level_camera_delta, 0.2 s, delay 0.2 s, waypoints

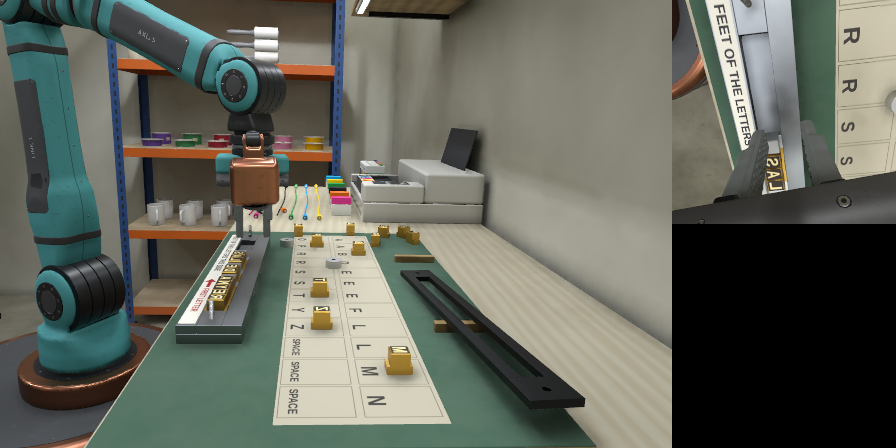R -130 189 779, 0 100 0, 98 0 18, 32. Camera 263, 1 22 98, 100 -3 0

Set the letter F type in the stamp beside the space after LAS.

R580500610501425500500
